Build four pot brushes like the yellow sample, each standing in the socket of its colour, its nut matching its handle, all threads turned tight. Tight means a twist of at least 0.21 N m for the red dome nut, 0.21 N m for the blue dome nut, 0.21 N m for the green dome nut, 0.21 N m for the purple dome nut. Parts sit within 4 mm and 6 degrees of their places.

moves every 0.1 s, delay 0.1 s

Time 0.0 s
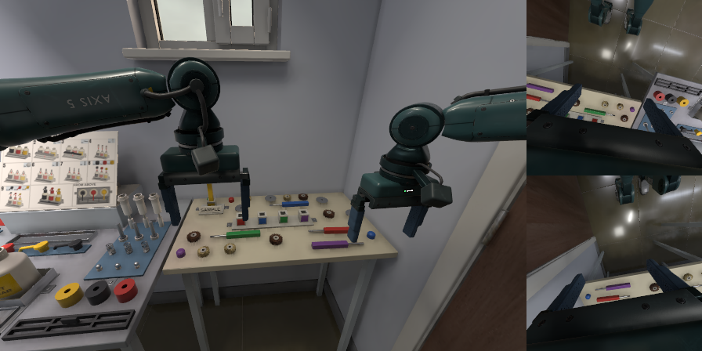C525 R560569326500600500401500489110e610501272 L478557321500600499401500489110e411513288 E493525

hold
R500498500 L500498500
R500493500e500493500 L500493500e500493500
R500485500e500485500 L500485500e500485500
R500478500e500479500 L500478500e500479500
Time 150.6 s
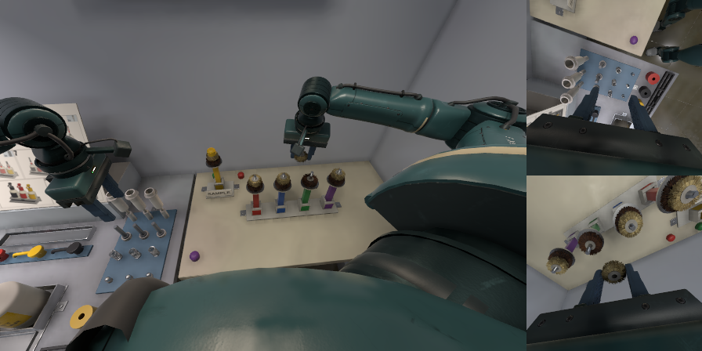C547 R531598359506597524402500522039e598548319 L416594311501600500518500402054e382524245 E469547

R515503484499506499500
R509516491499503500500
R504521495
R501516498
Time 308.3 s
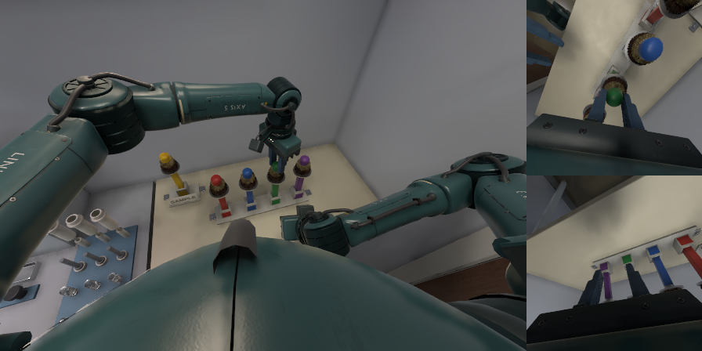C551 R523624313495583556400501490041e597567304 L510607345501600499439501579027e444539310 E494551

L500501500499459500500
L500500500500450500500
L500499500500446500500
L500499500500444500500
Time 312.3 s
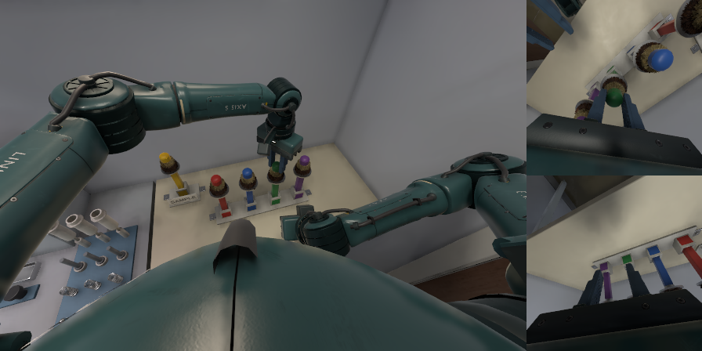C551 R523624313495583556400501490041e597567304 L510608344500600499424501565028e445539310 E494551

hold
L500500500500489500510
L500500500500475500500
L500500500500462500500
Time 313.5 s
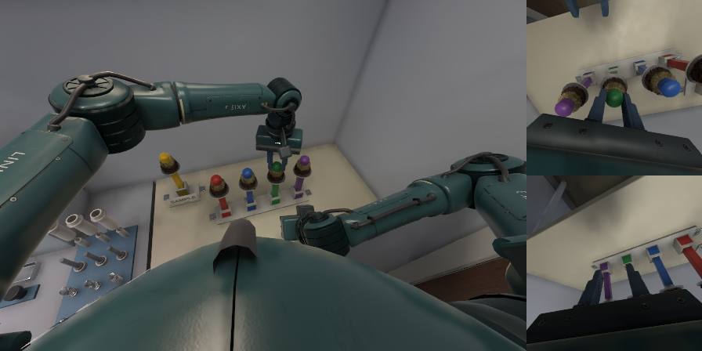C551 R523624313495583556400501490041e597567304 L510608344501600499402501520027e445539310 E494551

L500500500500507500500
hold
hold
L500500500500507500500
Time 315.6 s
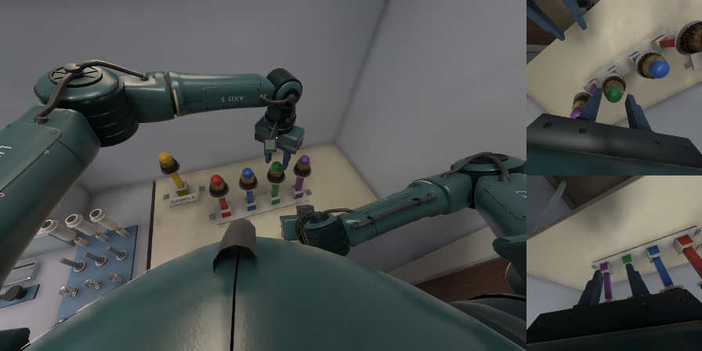C551 R523624313495583556400501490041e597567304 L509601343500600499412501548042e443536310 E494551

L484482478500487500500
L480490474500484500500
L479494473499483500500
L480497473499483500500
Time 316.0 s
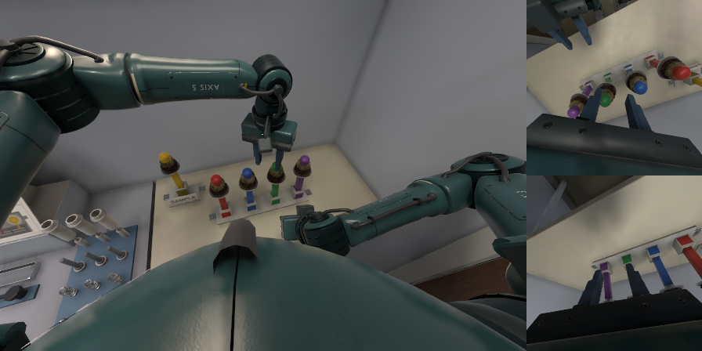C551 R523624313495583556400501490041e597567304 L502594334501600500405501530042e433529309 E494551

L480497472499483500500
L479497472500483500500
L479497472500483501500
L479497472499482501500
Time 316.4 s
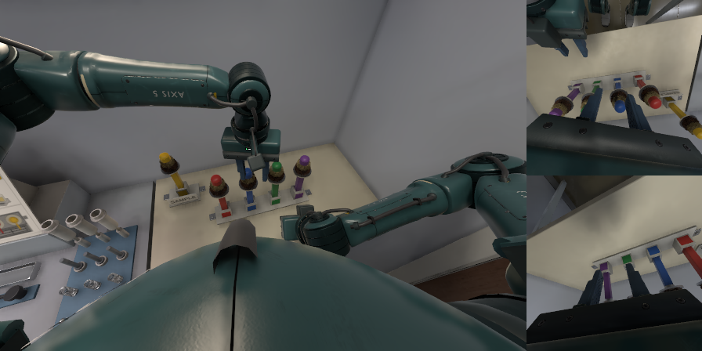C551 R523624313495583556400501490041e597567304 L494592322501600500400501506042e422527307 E494551

L478496471499483500500
L477497469499486500500e476492489
R500500500 L476498468500490500500
L483501477500495501500
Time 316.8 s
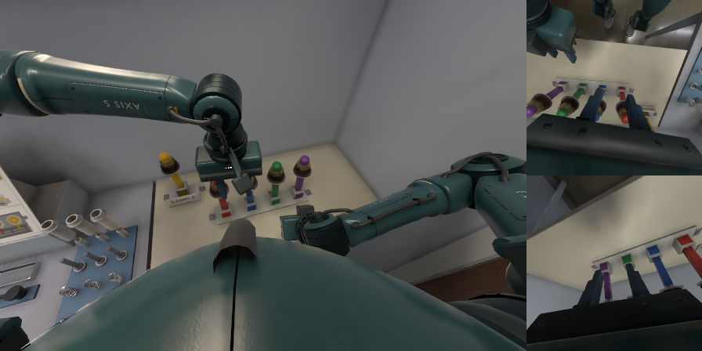C551 R523624313495583556400501490041e597567304 L484591309500600499401500483042e411524302 E494551

L491504487
L497504496499500500500
L500502499
hold
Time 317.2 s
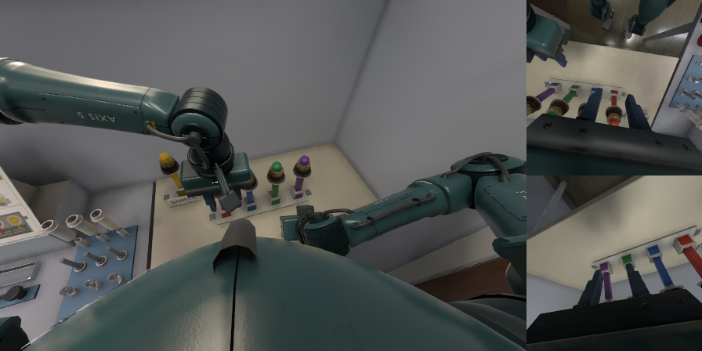C551 R523624313495583556400501490041e597567304 L480592304500600499402500480042e406524300 E494551

hold
hold
hold
hold
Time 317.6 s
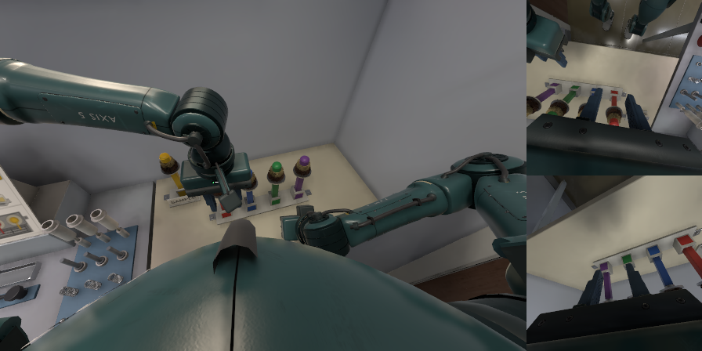C551 R523624313495583556400501490041e597567304 L480592304500600499402500480042e406524300 E494551

hold
hold
hold
hold
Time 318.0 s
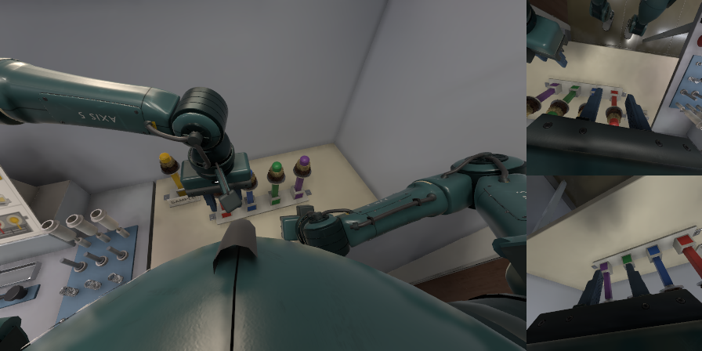C551 R523624313495583556400501490041e597567304 L480592304500600499402500480042e406524300 E494551

done
